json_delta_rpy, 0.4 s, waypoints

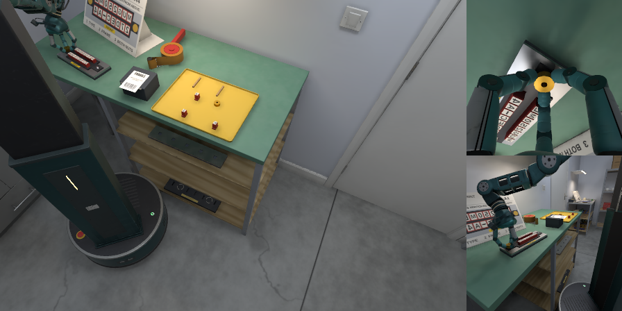R 550 -28 941, 0 0 -100, 64 -77 -1, 23, tips 0 -20 152, 17 10 152, -18 10 152. Base. Camera -836 -337 1836, 52 -22 -82, -33 -94 5

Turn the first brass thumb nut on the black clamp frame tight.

{"arm": {"position": {"x": 0.5, "y": -0.9, "z": -0.4}, "rotation": {"roll": -0.3, "pitch": -0.5, "yaw": -34.0}, "grip": 0.05, "thumb": {"thumb_x": 0.0, "thumb_y": 9.7, "thumb_z": -4.4}, "index": {"index_x": -12.0, "index_y": -6.9, "index_z": -6.2}, "middle": {"middle_x": 12.6, "middle_y": -6.8, "middle_z": -6.3}}}
